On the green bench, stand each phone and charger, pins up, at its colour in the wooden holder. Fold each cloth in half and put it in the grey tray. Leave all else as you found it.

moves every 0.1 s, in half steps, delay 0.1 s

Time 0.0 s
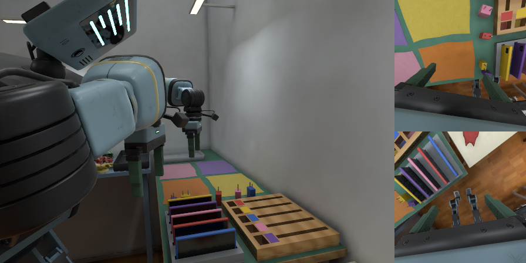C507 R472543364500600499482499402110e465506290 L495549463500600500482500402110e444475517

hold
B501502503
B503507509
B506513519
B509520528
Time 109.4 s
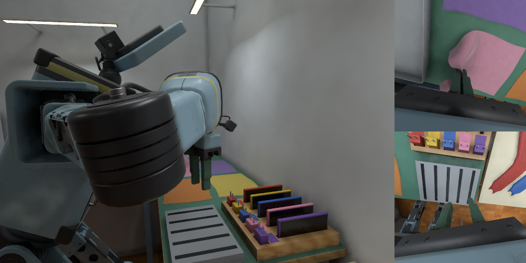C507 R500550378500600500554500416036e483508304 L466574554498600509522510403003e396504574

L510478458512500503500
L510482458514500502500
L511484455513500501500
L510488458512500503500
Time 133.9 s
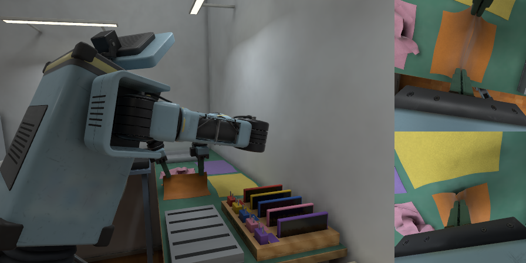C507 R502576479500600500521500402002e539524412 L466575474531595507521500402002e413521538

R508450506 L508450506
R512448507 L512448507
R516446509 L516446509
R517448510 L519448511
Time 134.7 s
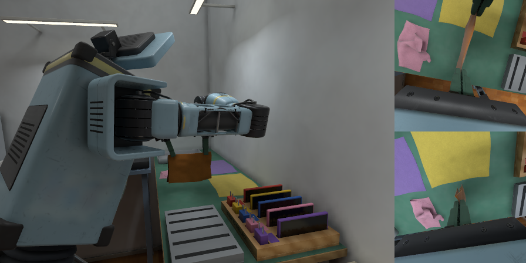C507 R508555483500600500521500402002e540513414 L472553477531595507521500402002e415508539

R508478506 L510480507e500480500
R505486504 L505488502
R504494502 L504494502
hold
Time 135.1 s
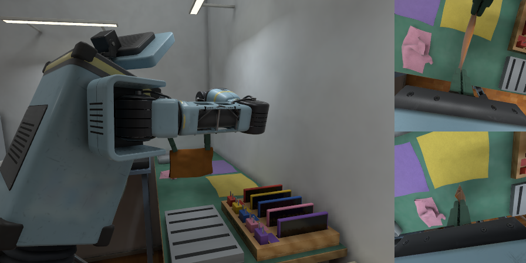C507 R509551484500600500521500402002e540510414 L474550478530595507521500402002e415504539

hold
hold
hold
hold
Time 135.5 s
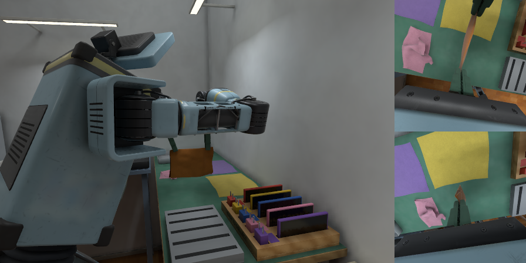C507 R510550484500600500521500402002e540510414 L474549478531595507521500402002e415504539

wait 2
B502502501
B509507506
R499500502 B518513514
B528521521
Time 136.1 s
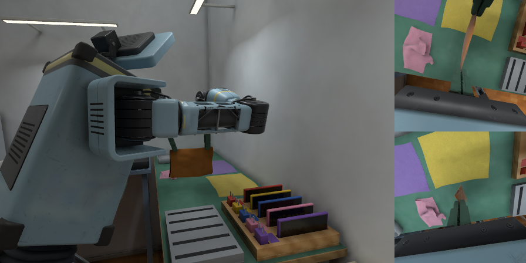C507 R509550485500600501522501402002e540510417 L474549480531595507522500402002e414504540

B536527527
L499500506 B541531531
B545534534
B546536535
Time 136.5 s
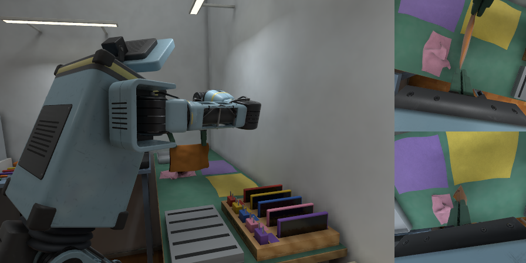C507 R505550511500600500529500404002e541510444 L471549503530595509529500404002e406504558

B546536535
B543533533
R499500497500498500500 B538529529
B531524524
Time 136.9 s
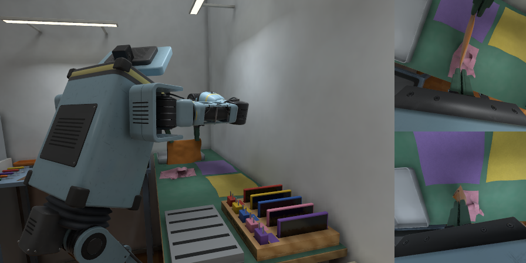C507 R497551545500600500539500408002e539510483 L463549534529595512539500408002e393504582

R500498496 B523518518
B514510511
hold
hold
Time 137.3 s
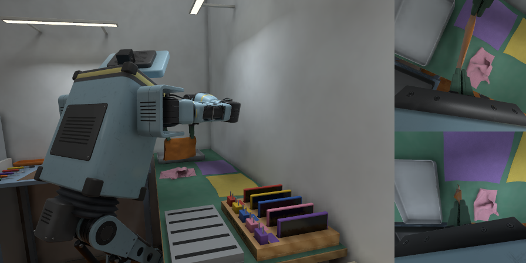C507 R490551564500600500545499411002e536510503 L457549550528595513544500410002e385504594

hold
L500500500500498500500
hold
hold
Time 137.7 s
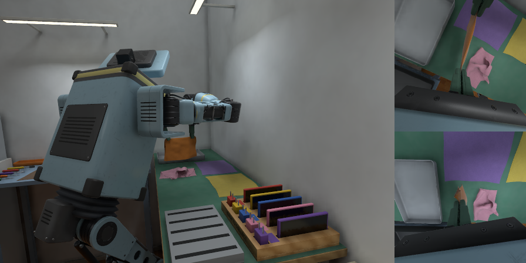C507 R490550563500600500545500411002e536510503 L458549549528595514544500410002e386504594

hold
hold
hold
hold
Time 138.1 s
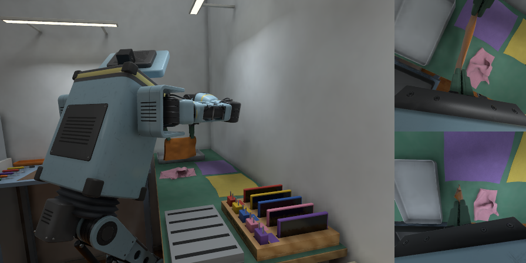C507 R490550563500600500545500411002e536510503 L458549550528595514545500411002e385504594

hold
hold
hold
hold
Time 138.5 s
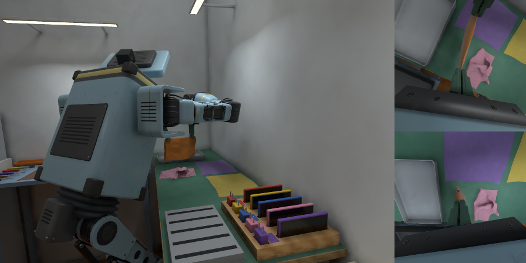C507 R490550563500600500545500411002e536510503 L458549550528595514545500411002e385504594

hold
hold
hold
hold
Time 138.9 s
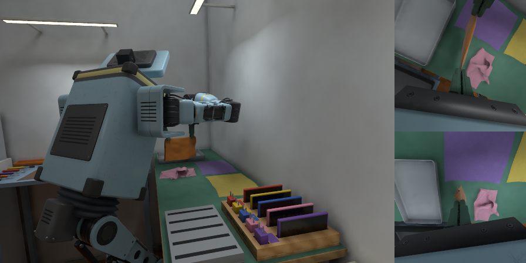C507 R490550563500600500545500411002e536510503 L458549550528595514545500411002e385504594

hold
hold
hold
hold
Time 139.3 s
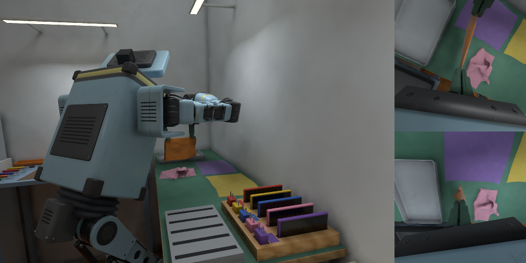C507 R490550563500600500545500411002e536510503 L458549550528595514545500411002e385504594

hold
hold
hold
hold
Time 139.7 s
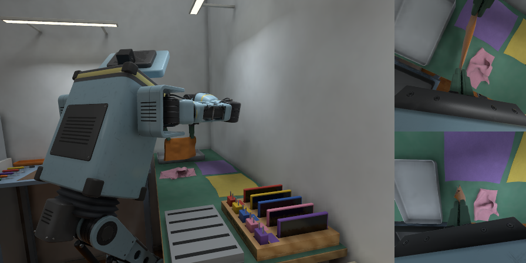C507 R490550563500600500545500411002e536510503 L458549550528595514545500411002e385504594

R499500506502500501500 L499500506502500501500
R499500513504502502500 L498500514504502502500
R498500519504504502500 L497500523504504502500
R498500523505504502500 L496500529505504502500
R498500530508504501500 L495502535507504503500
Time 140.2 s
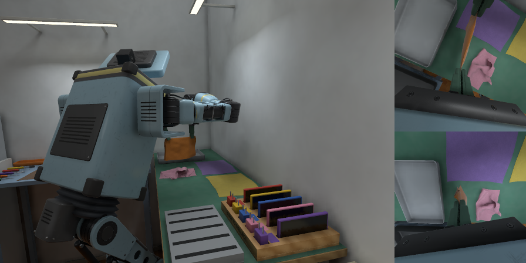C507 R490550565499600502543502410002e536510504 L457549552527595515543502410002e384504594

R498502534510506502500 L496502540510506502500
R496502538509508504500 L495500546510506502500
R495500546511508505500 L494500554511506505500
R496500553514508504500 L492502562513508506500
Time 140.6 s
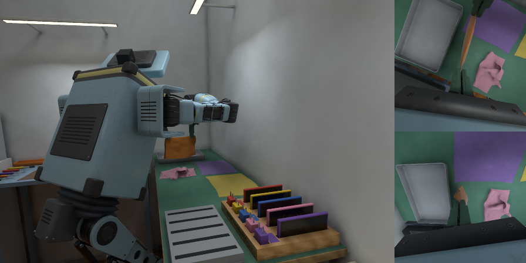C507 R490551572497600508539508408002e534511506 L456549561526594520539508408002e380504595

R496500557514510504500 L492502567514510504500
R495500561515512505500 L492500573515512505500
R494500563517512505500 L490500577517512505500
R494502563516510507500 L490500577517510505500e471488502
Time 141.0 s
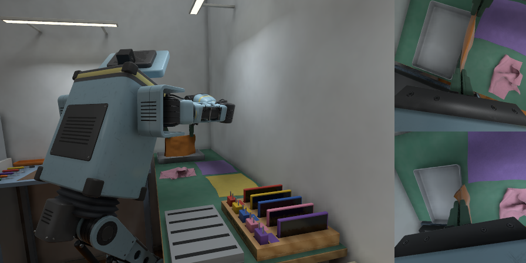C507 R489551585495598518532518407002e530511510 L455550575525593527532518407002e373503596

R494502563516512507500 L491502575517510505500
R495504557515512505500 L491504570515510506500
R494504552515510505500 L490506563515510506500
R494506554515506505500 L489506559515506505500
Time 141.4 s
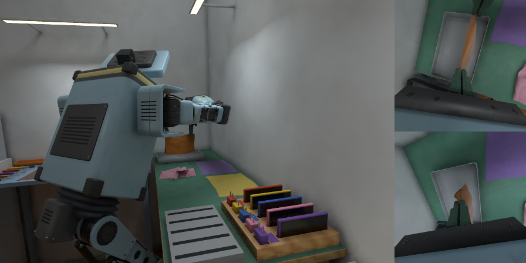C507 R488551598493595529523530407002e525513514 L453550591523590536524530408002e368502597

R491508555516502503500 L491508555516502503500
R491510555516500503500 L489510554516500503500
R490512552518500504500 L489512554515500505500
R489512550518500504500 L489512550515500505500
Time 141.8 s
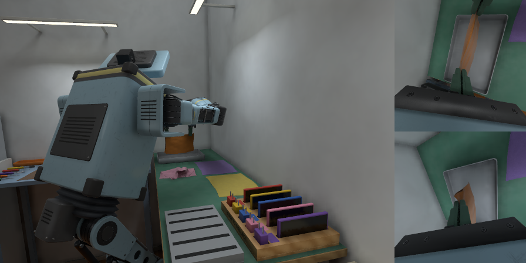C507 R486553609491591540520541411002e520515518 L451552603522587545520541411002e364502597

R490512548516500503500 L490514548516500503500
R490510543514500504500 L490512542514500502500e494500499
R490510537512500503500 L490510537512500503500
R493508530510500502500 L493506532510500502500
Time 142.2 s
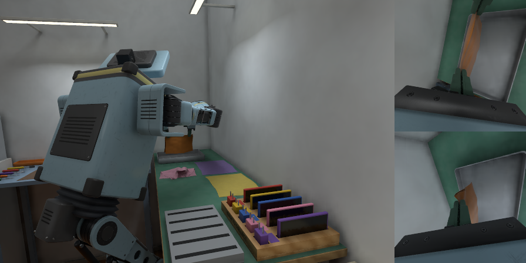C507 R484556620489586550519551416002e516517520 L449555613519582554519551416002e363503597

R496508524510500502500 L494508524508500501500
R495504517 L497504516508500501500
R497504512504500500500 L497504512
hold
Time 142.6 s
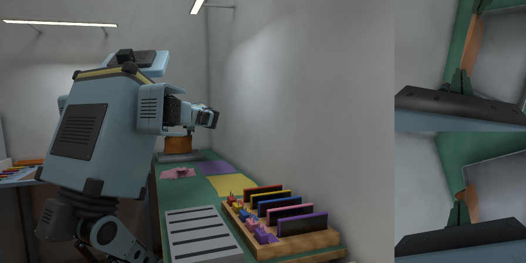C507 R483557625487583555518556419002e513519522 L448556619518578559518557420002e362504597

R499500502502500501500
hold
hold
hold
